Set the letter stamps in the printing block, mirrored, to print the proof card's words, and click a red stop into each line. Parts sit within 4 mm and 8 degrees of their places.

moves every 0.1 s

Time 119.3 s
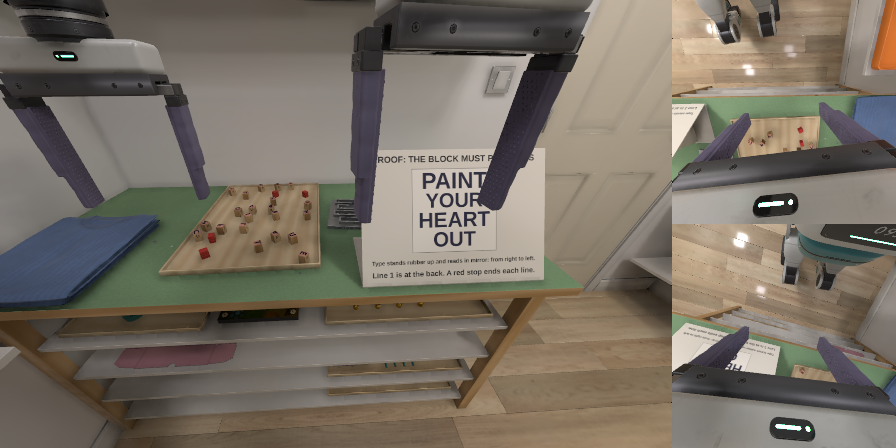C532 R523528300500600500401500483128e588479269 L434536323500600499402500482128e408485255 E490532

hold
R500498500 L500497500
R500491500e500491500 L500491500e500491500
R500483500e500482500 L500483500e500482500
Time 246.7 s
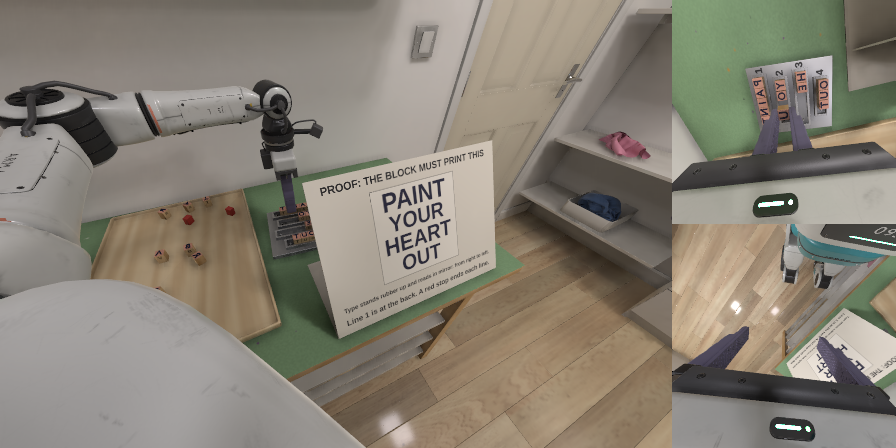C542 R567524264500600500418500557128e592475196 L469599373500600500530500405019e410528327 E534543

L499505500
hold
L500501500
hold
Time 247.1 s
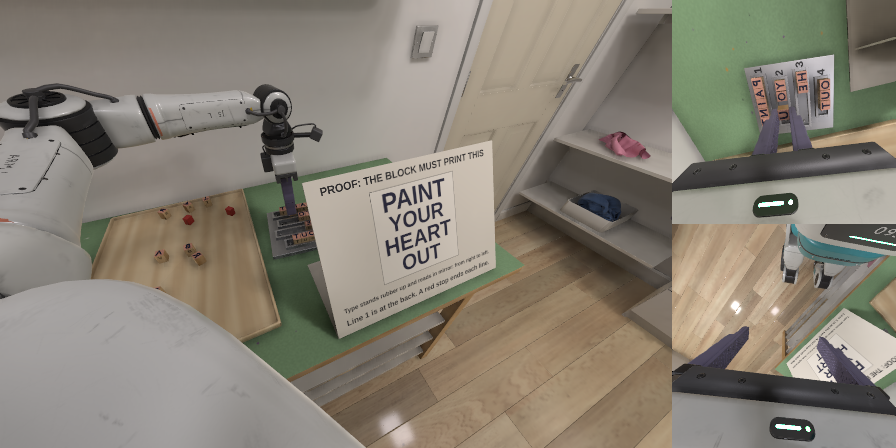C542 R567524264500600500418500557128e592475196 L469600373500600500530500405019e409529327 E534543

hold
hold
L501503500
L502507501
L501511501
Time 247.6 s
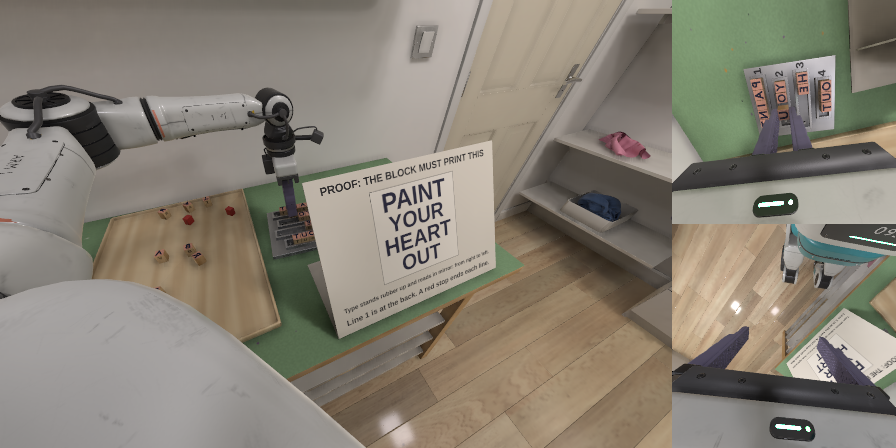C542 R567524264500600500418500557128e592475196 L469602373500600500530500405019e410529327 E534543

L501512500
L501512500
L501510500
L501508500
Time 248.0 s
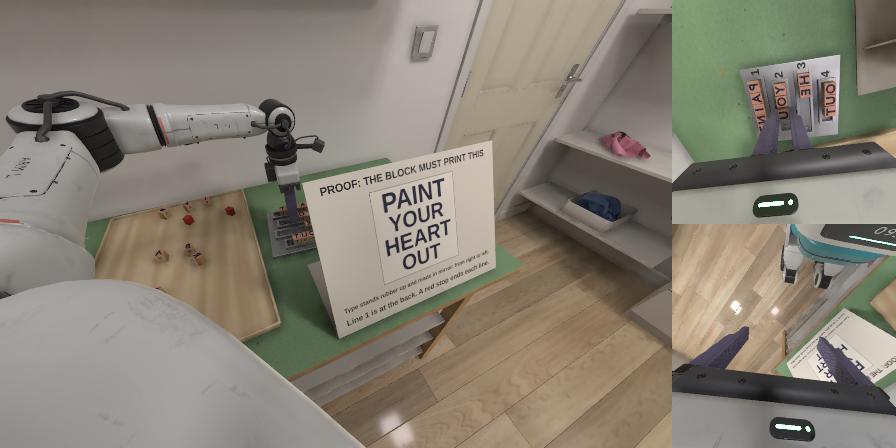C542 R567524264500600500418500557128e592475196 L469607373500600500530500405019e410531327 E534543

L501506501
L501505501
L501503500
hold
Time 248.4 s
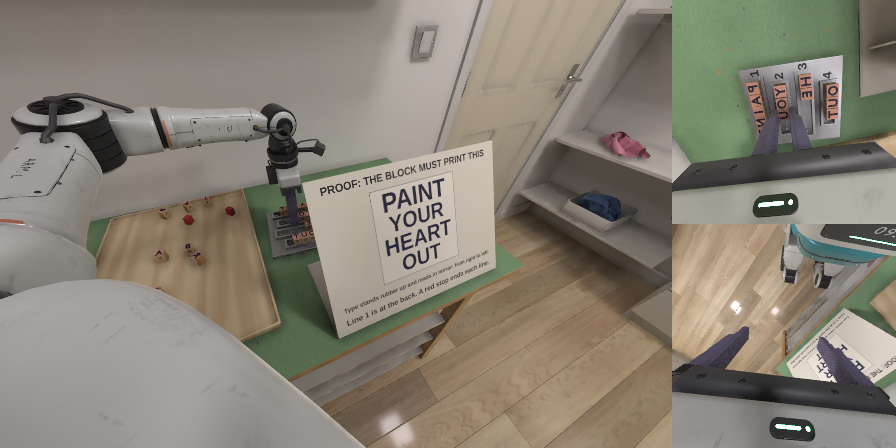C542 R567524264500600500418500557128e592475196 L470609374500600500530500405019e411531328 E534543

hold
hold
L500501500500500500512
hold
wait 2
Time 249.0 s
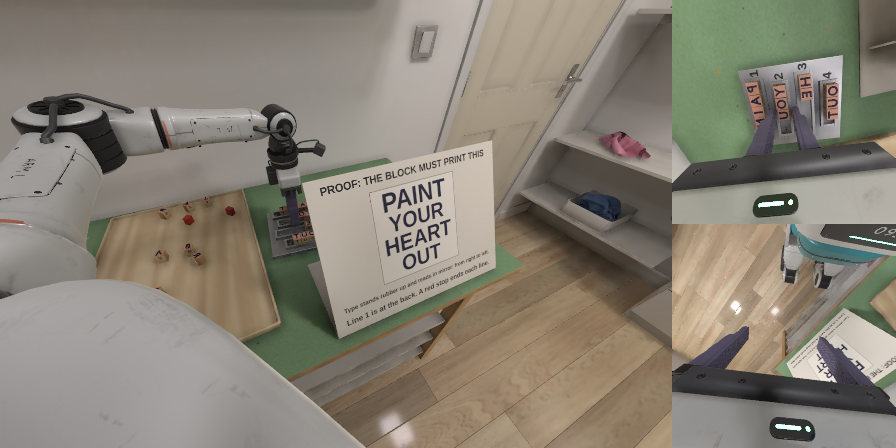C542 R567524264500600500418500557128e592475196 L470609373500600500530500405031e411531328 E534543

L500497500
L500492500
L500487500
L500484500
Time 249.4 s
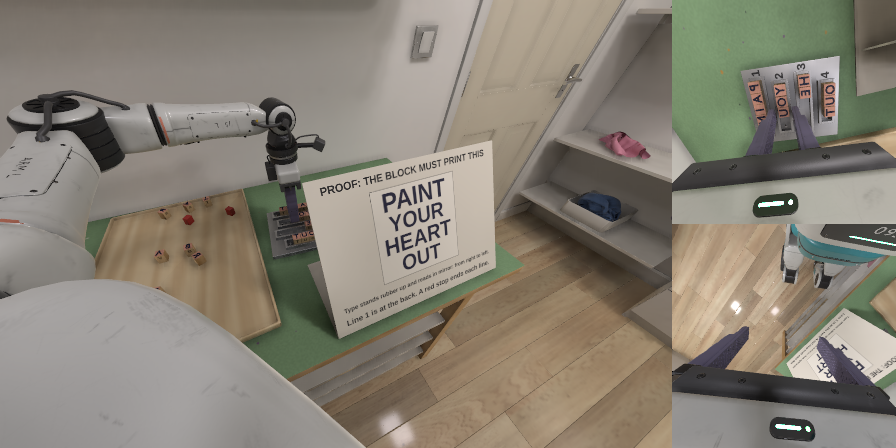C542 R567524264500600500418500557128e592475196 L470606373500600500530500405031e411531327 E534543

L497484498500502500500
L490487494500506500500
L478490487500512500500
L464492478500518500500
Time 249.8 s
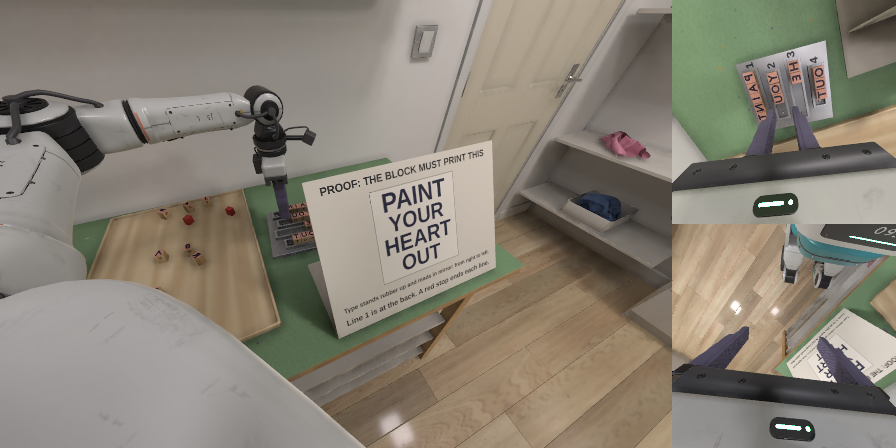C542 R567524264500600500418500557128e592475196 L463600369500600500517500402031e405530324 E534543

L455495473500522500500
L453498471500524501500
L454500471499524501500
L454501471499524501500
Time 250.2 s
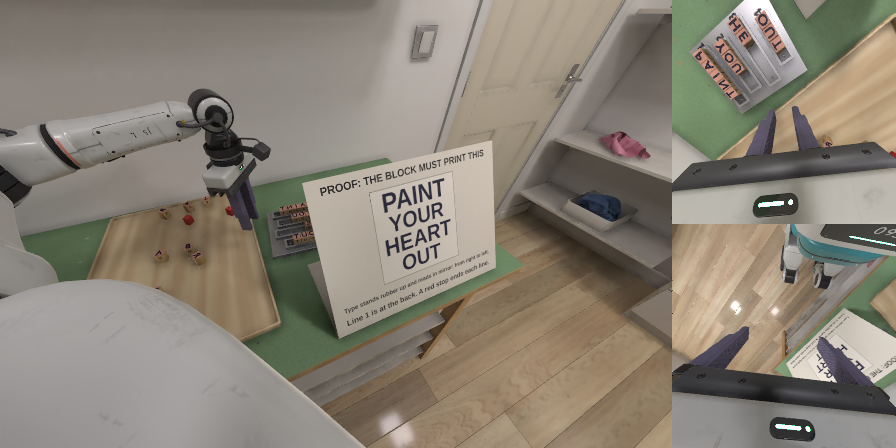C542 R567524264500600500418500557128e592475196 L445599359500600501486501401031e387536310 E534543

L453501472499524501500
L453500472499524501500e474520456
L457500473499522501500e479521458
L462501476499519501500e485518463
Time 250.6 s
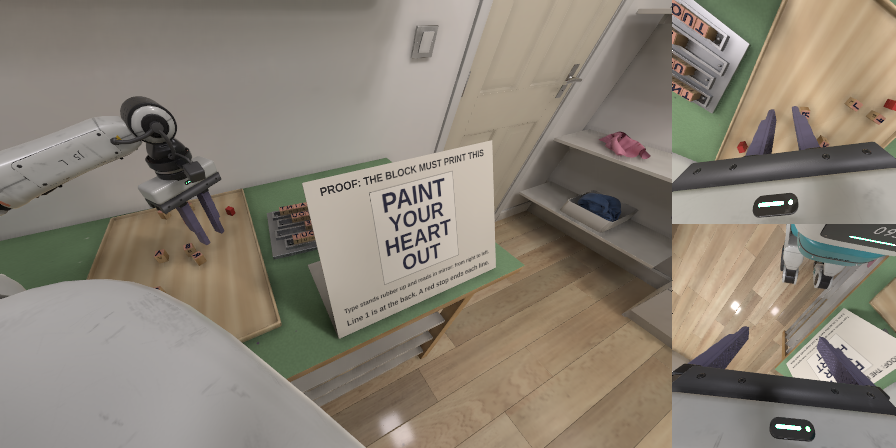C542 R567524264500600500418500557128e592475196 L423599345500600501450501414031e376544291 E534543

L469502481499516501500
L477504486499512501500
L486507491499507501500
L493510496500503500500
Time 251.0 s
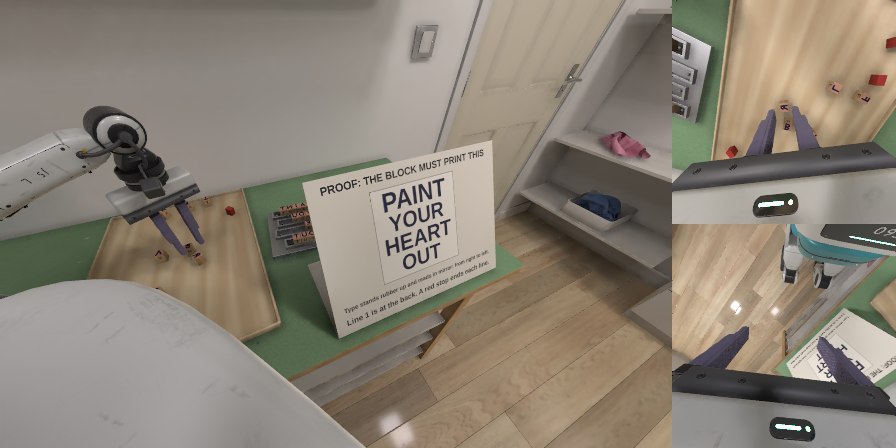C542 R567524264500600500418500557128e592475196 L415601340500600500437500422031e372548280 E534543

L497510499500501500500
L499507500
L500504500
L500502500
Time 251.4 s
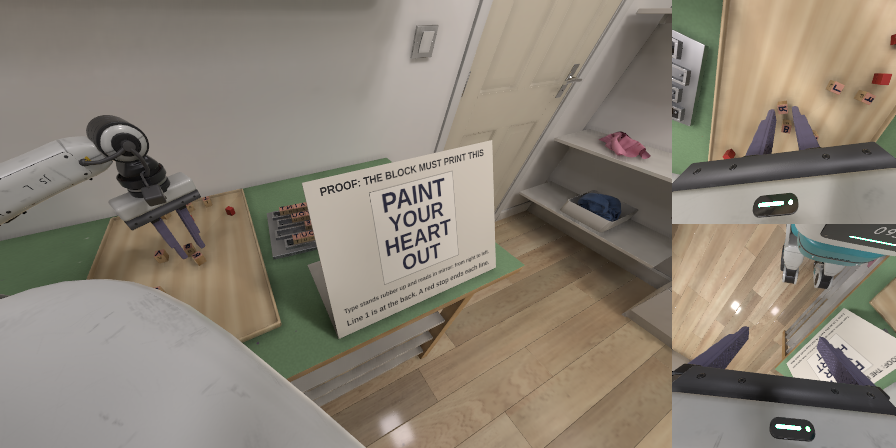C542 R567524264500600500418500557128e592475196 L414604340500600500437500423031e372548279 E534543

hold
hold
L501505500
L502510501
L501513501
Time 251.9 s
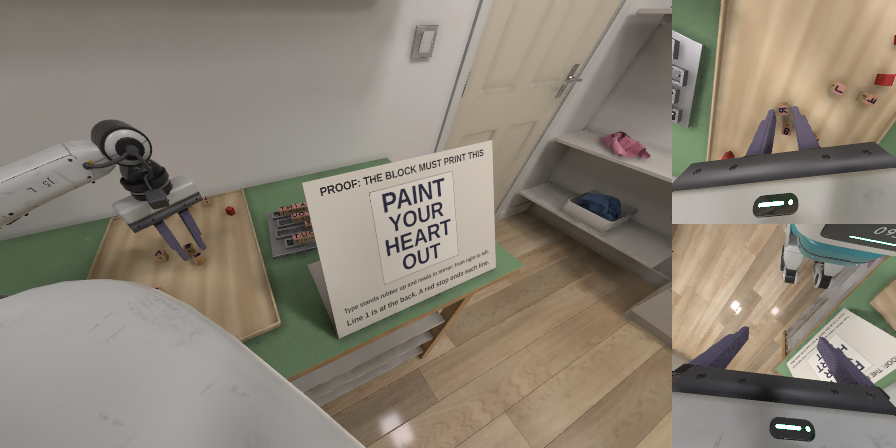C542 R567524264500600500418500557128e592475196 L415606340500600500437500423031e372548279 E534543

L500513500e501503500
L500510500
L500506501500500500469
L500503500
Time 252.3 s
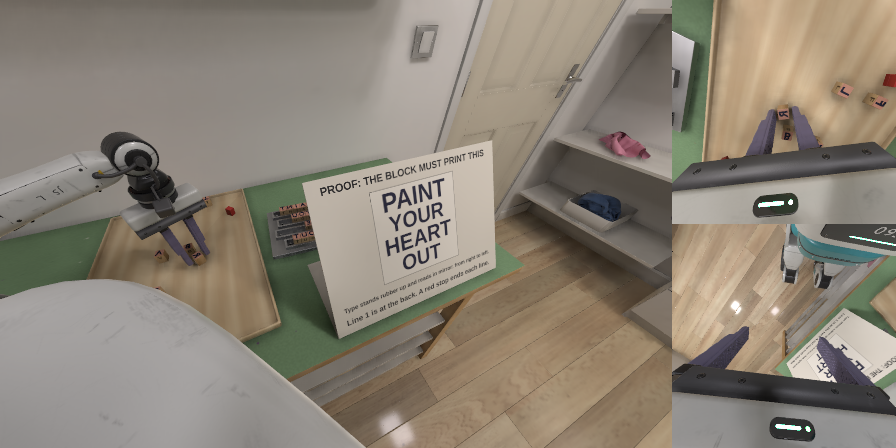C542 R567524264500600500418500557128e592475196 L414610340500600500437500423031e372548279 E534543

hold
hold
hold
hold
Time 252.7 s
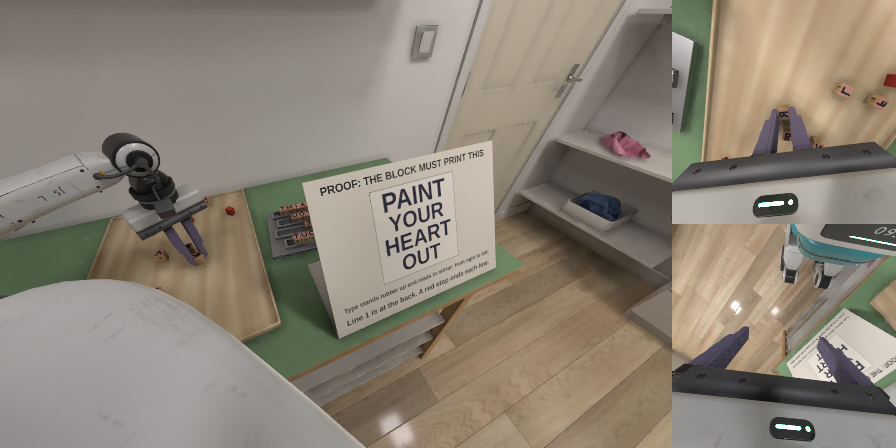C542 R567524264500600500418500557128e592475196 L415611340500600500437500423019e372548279 E534543

L500499500
L500491500
L500483500
L500477500
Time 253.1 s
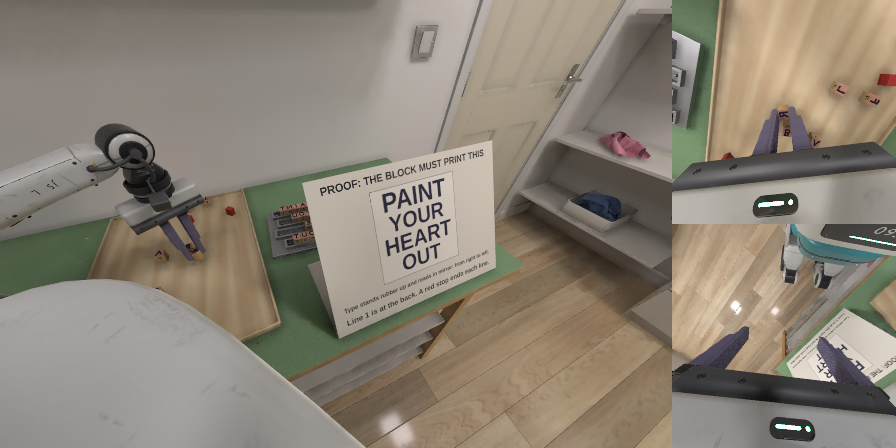C542 R567524264500600500418500557128e592475196 L414606340500600500437500423019e372548279 E534543

L501474501
L508478505500496500500
L517484511500490500500e507496523
L532489521500482500500
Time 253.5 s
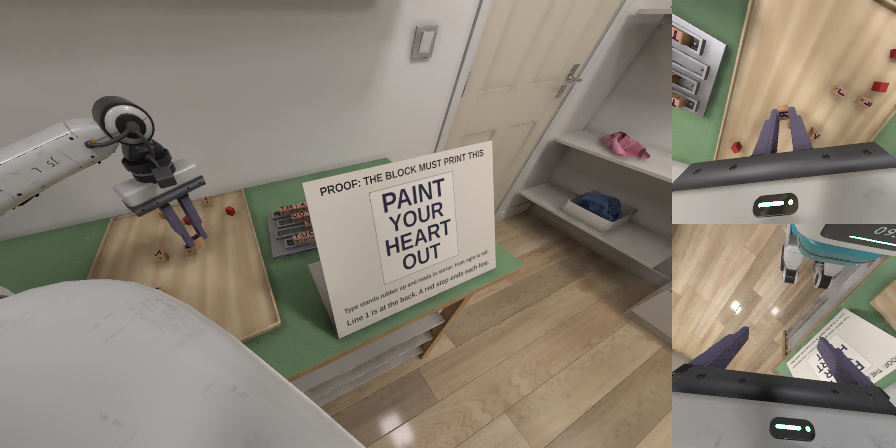C542 R567524264500600500418500557128e592475196 L420597344500600500445500416019e373546284 E534543

L544492529500474500500
L550496532500471499500
L551499533501471499500
L551501533501471499500
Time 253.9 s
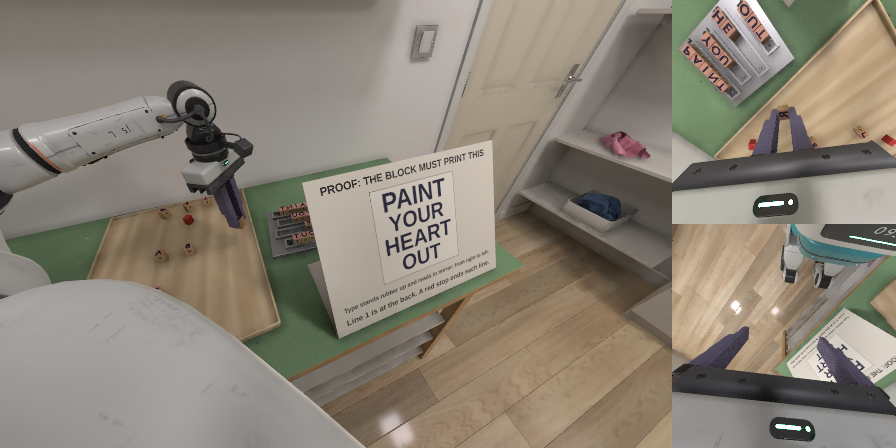C542 R567524264500600500418500557128e592475196 L442595357499600500485499401019e384537305 E534543

L549501532501471499500
L545500530501474499500e537482534
L539500526501478499500
L529501520501483499500
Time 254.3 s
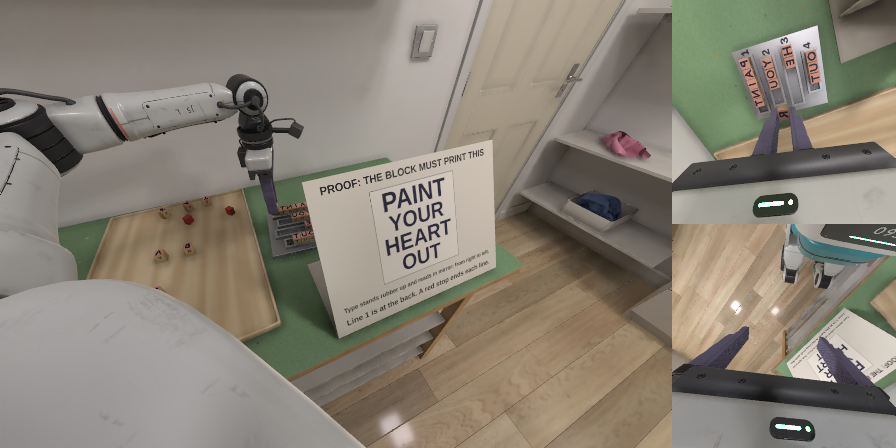C542 R567524264500600500418500557128e592475196 L460595369499600499521500402019e400529321 E534543

L519505513501488499500
L510508508501493499500
L504510504
L501509501
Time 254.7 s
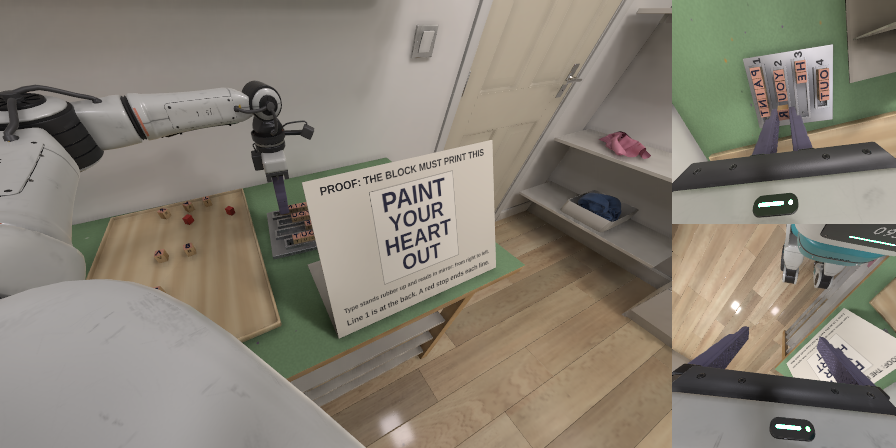C542 R567524264500600500418500557128e592475196 L464598372500600500530500405019e406529324 E534543

L500505500500500500500
L500502500
L500501500
hold
hold
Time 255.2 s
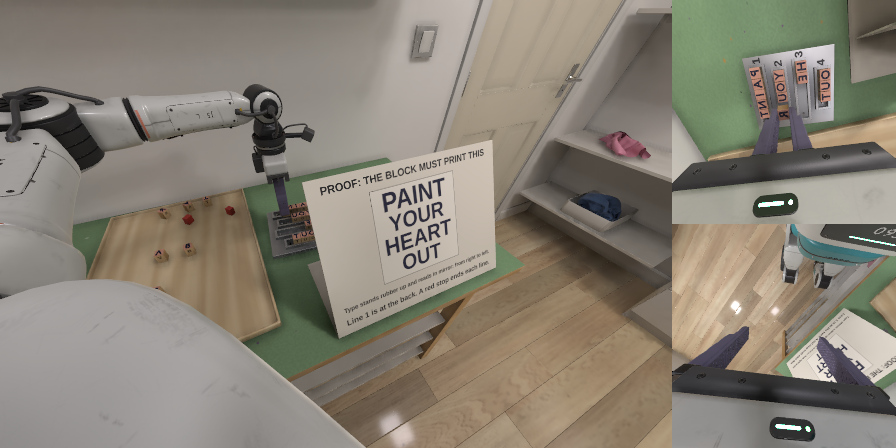C542 R567524264500600500418500557128e592475196 L464600372500600500530500405019e406529325 E534543

L500504499
L500507499
L500511500
L500512500
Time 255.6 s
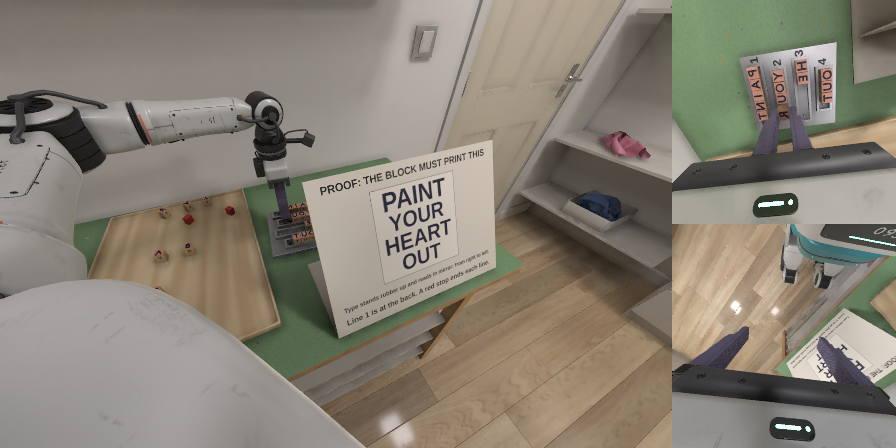C542 R567524264500600500418500557128e592475196 L464604372500600500530500405019e406530325 E534543

L501512500
L501510500
L501508501
L502507501
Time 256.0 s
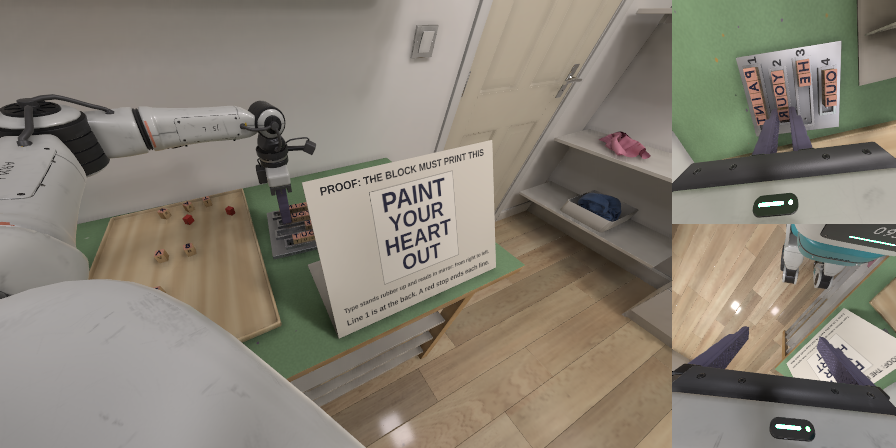C542 R567524264500600500418500557128e592475196 L465608372500600500530500405019e406531325 E534543

L502505501
L501503500
hold
L500501500
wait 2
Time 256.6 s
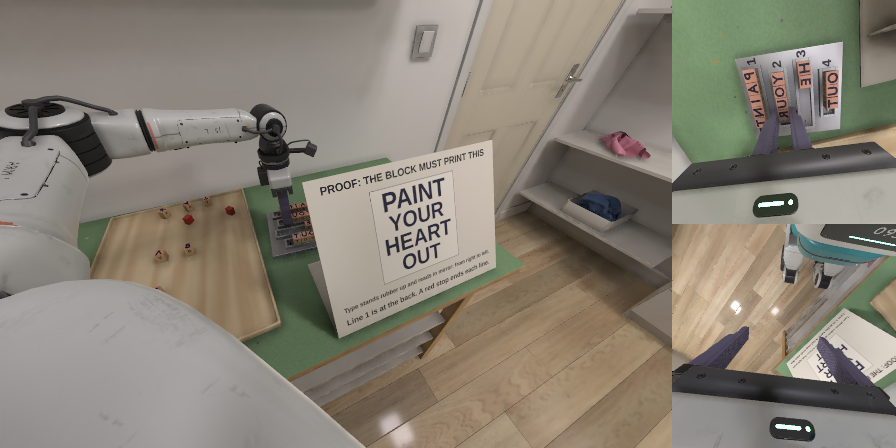C542 R567524264500600500418500557128e592475196 L465609372500600500530500405019e407532325 E534543

L500501500500500500512
hold
hold
hold
L500497500
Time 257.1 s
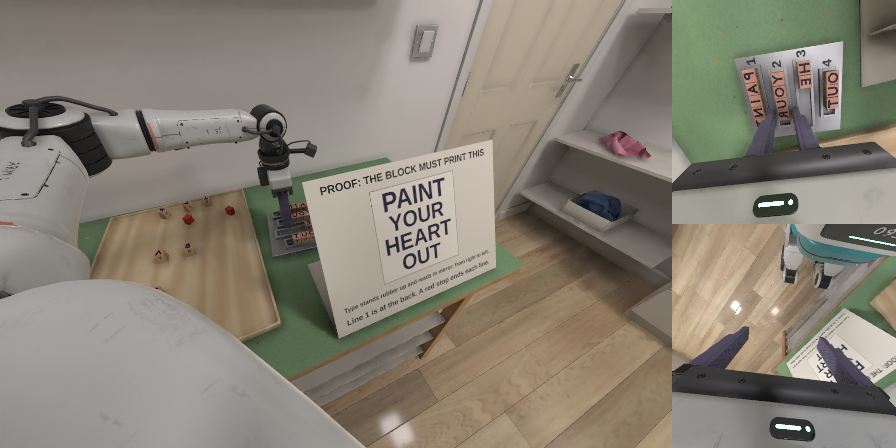C542 R567524264500600500418500557128e592475196 L465609372500600500530500405031e407532325 E534543

L500492500
L500487500
L500484500
L498484501500496500500
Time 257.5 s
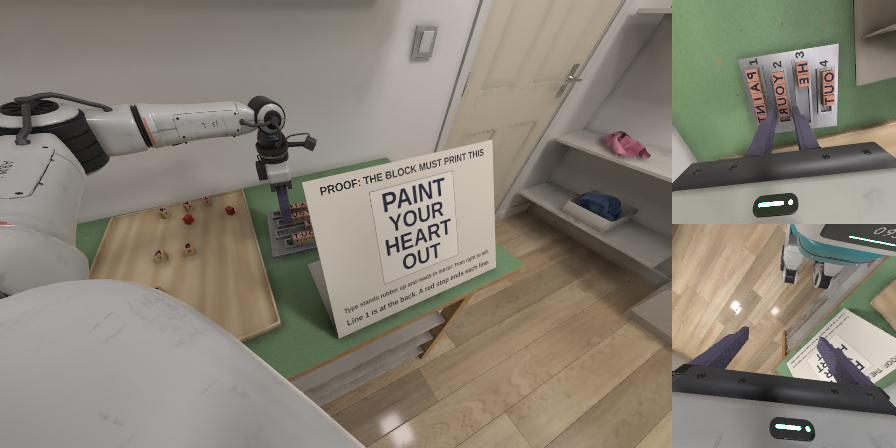C542 R567524264500600500418500557128e592475196 L465604372500600500530500405031e406531325 E534543

L493486502500490500500
L485490503500479500500
L475493505500466500500
L469496507500458500500
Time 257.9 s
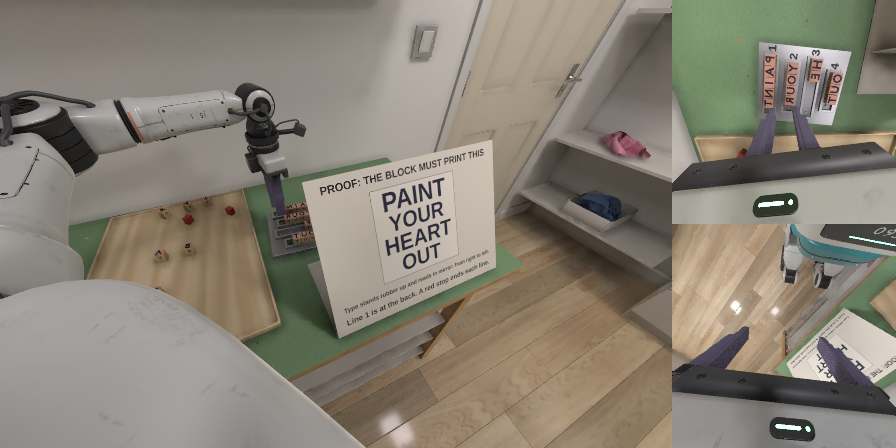C542 R567524264500600500418500557128e592475196 L459599374500600500558500419031e403530323 E534543

L467499508499456500500
L468500508499455500500e487499489
L468500507500455500500
L468500507500455500500
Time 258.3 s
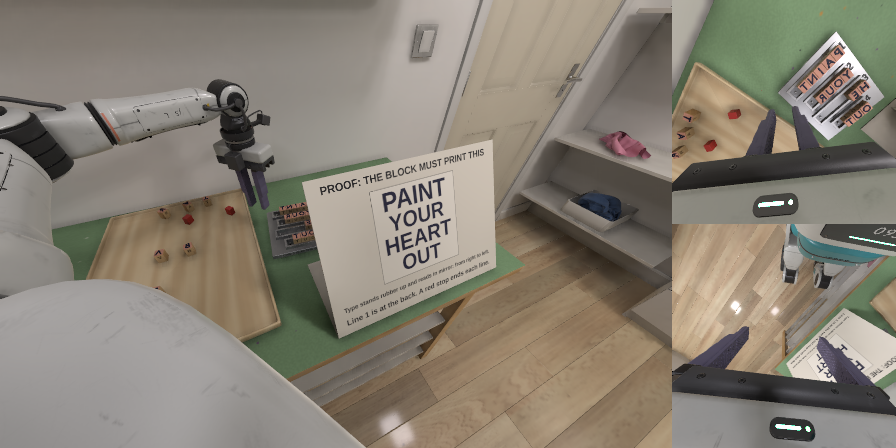C542 R567524264500600500418500557128e592475196 L445599377500600500596500473031e397531318 E534543

L467501507500456500500
L468500507500456500500
L468500507500455500500
L468500507500455500500
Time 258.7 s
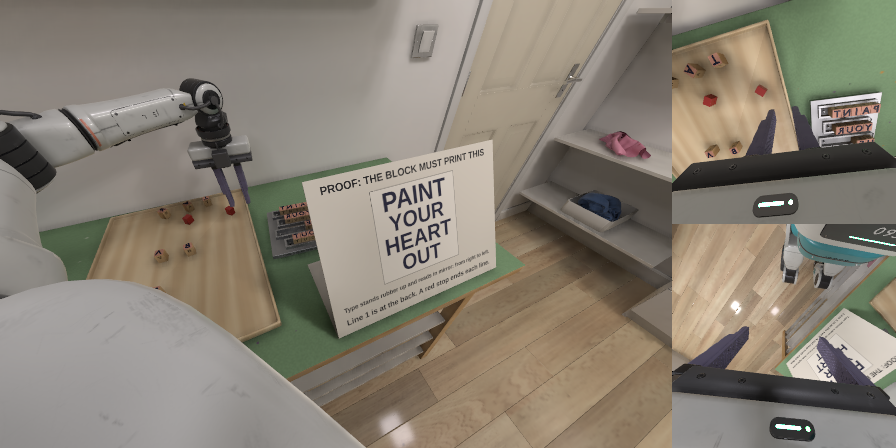C542 R567524264500600500418500557128e592475196 L430599380501600500592499540031e393533315 E534543

L468500507500456501500
L468500507500456501500
L468500507500455500500
L468500507500455500500
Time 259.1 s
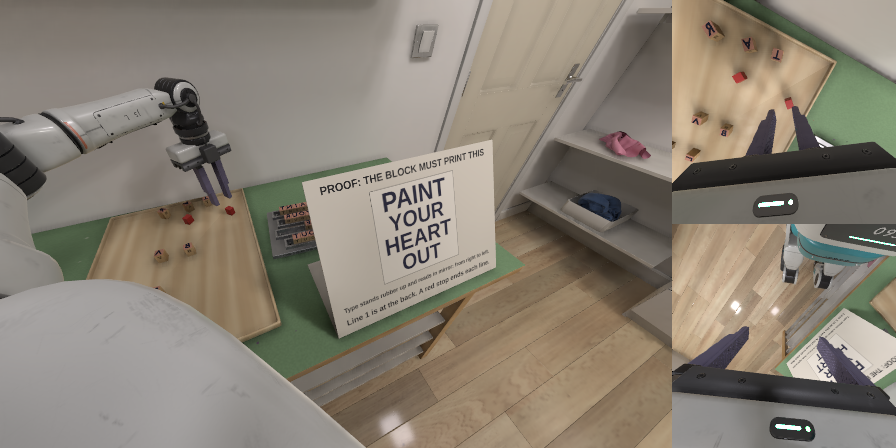C542 R567524264500600500418500557128e592475196 L418599383500600500554500584031e390534313 E534543

L468500507500456500500
L468500508500456500500
L467501507500456500500
L468500507500456500500e503497502
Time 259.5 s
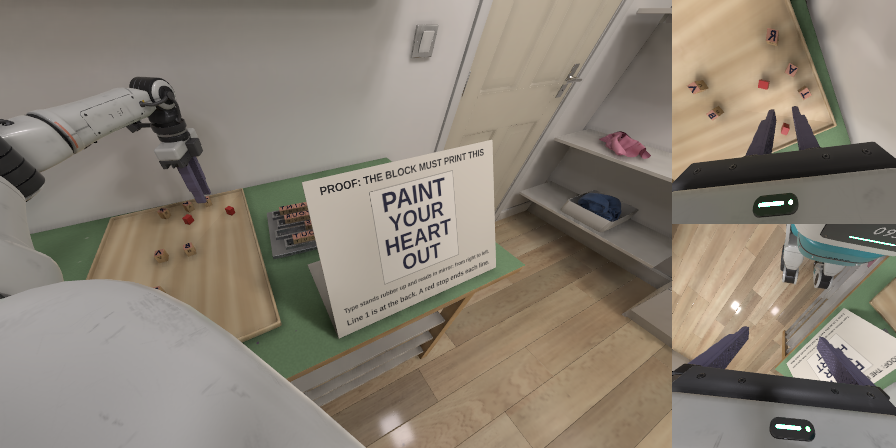C542 R567524264500600500418500557128e592475196 L404599386501600500489500599031e390535312 E534543

L468500507500456501500e504495503
L471500507500458501500
L474500506500463500500
L479501505500471500500
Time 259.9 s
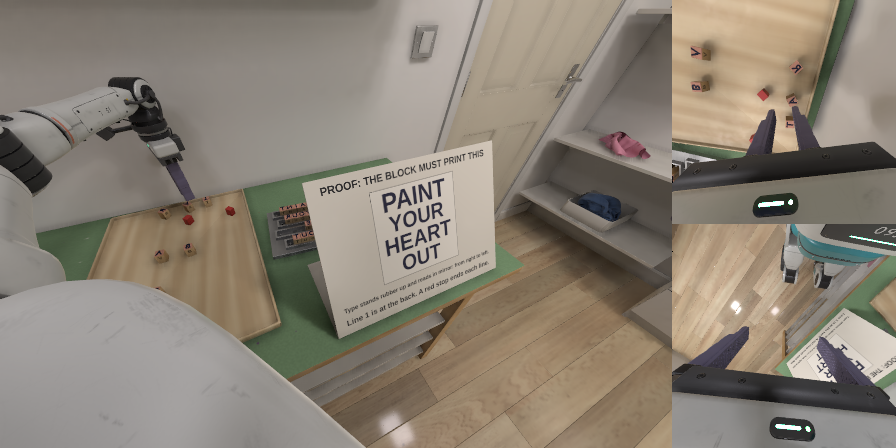C542 R567524264500600500418500557128e592475196 L390599389501600500427501568031e392534315 E534543

L484504504500479501500
L490507503501487501500
L495510501501493501500
L498510500500497500500
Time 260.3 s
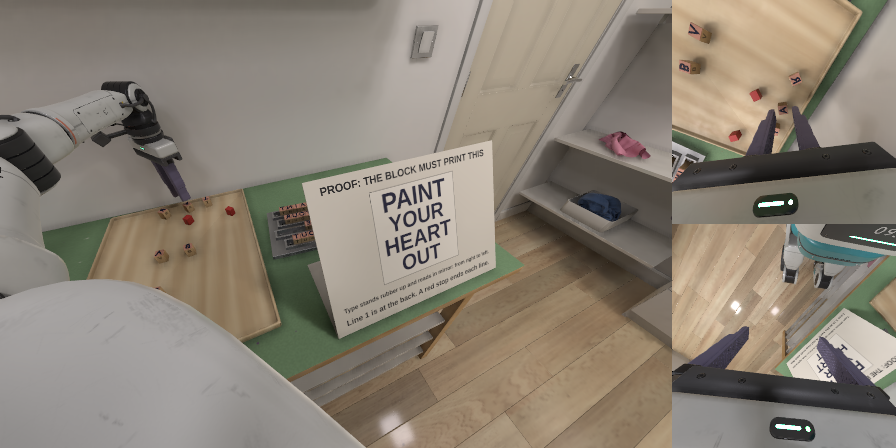C542 R567524264500600500418500557128e592475196 L385602391500600500413500550031e393534316 E534543

L500507500
L500504500
hold
L500501500
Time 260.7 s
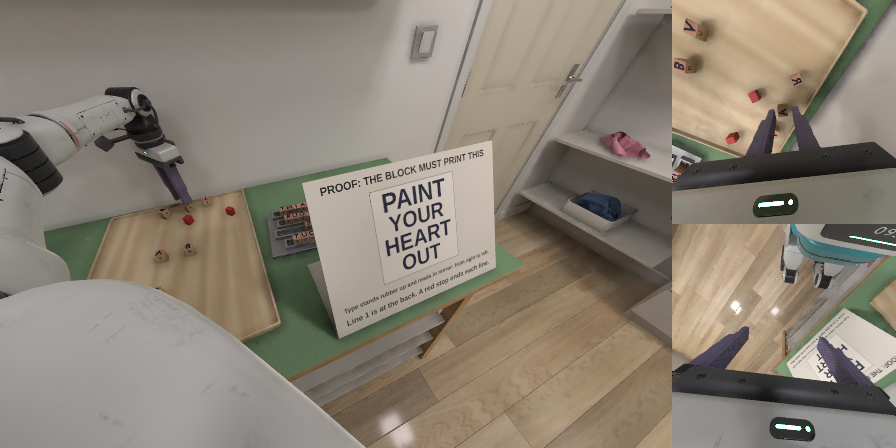C542 R567524264500600500418500557128e592475196 L385604391500600500413500549031e394535316 E534543

hold
L500500500
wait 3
L501499501
L502498501
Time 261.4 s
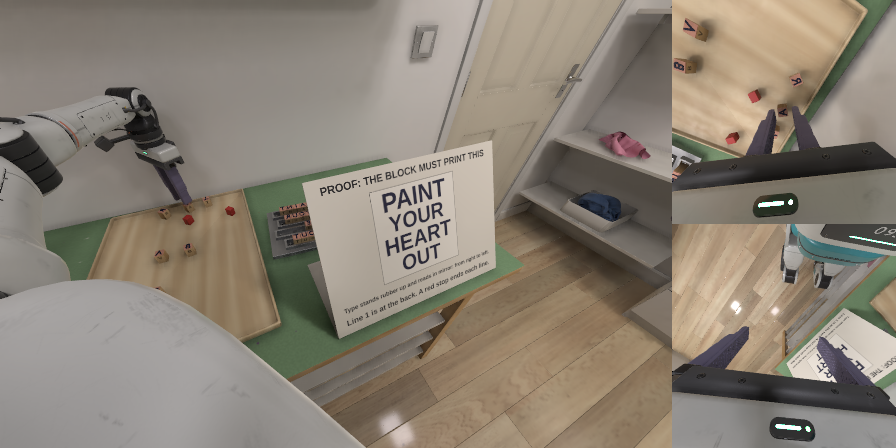C542 R567524264500600500418500557128e592475196 L385604391500600500413500549031e394534316 E534543

L503498502
L503499502
L502501501
L501502500
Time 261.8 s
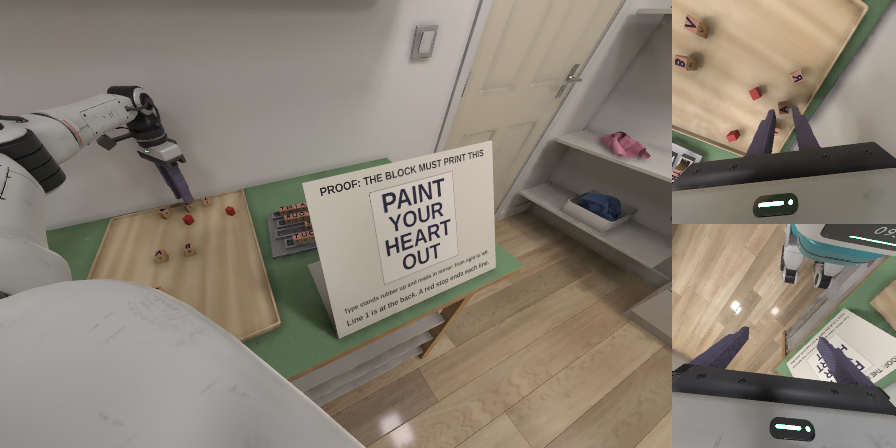C542 R567524264500600500418500557128e592475196 L386604391500600500413500550031e394534317 E534543

hold
L500501500
hold
hold
hold
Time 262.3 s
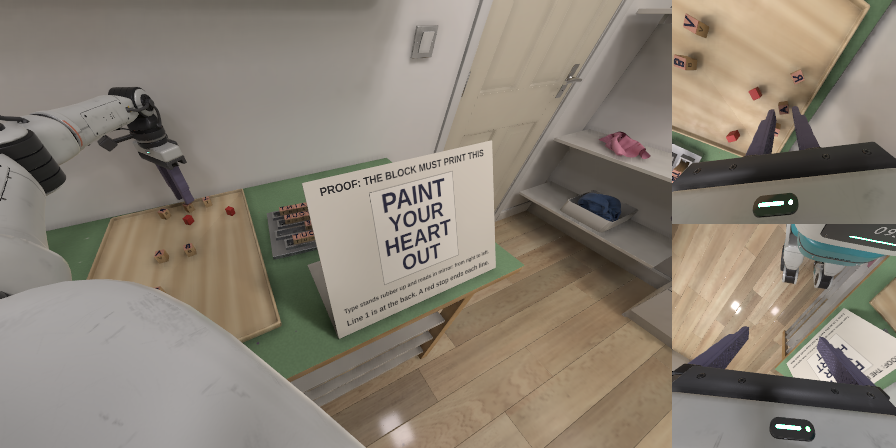C542 R567524264500600500418500557128e592475196 L386604391500600500413500550031e394534317 E534543

L500504500
L500509500
L500513500
L500514501
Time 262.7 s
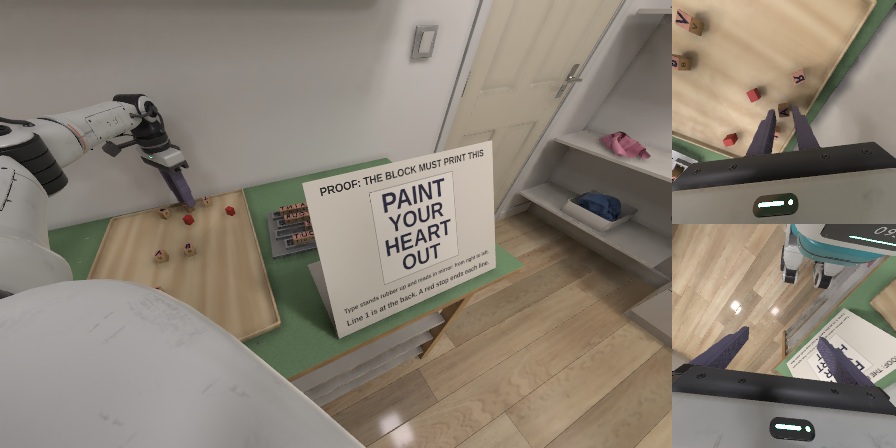C542 R567524264500600500418500557128e592475196 L386608391500600500413500550031e395535317 E534543

L500511500
L500506500500501500469
L500503500
L500501501500500500500
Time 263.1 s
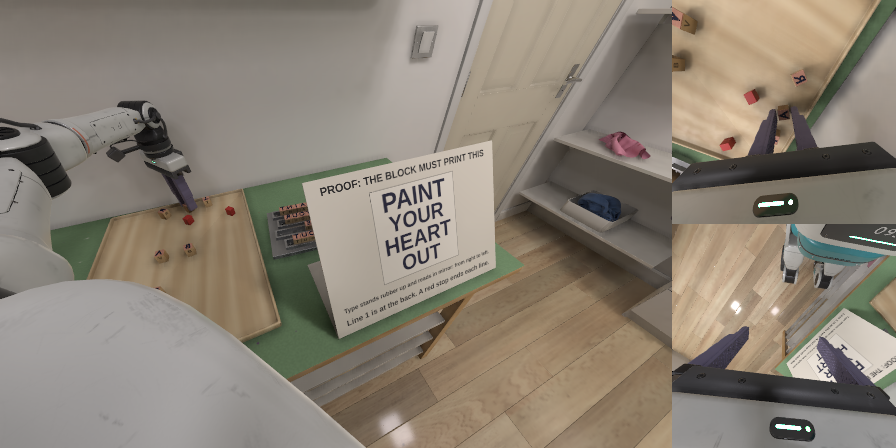C542 R567524264500600500418500557128e592475196 L386611391500600500413500550019e395536317 E534543

L500500500
hold
hold
L500498500
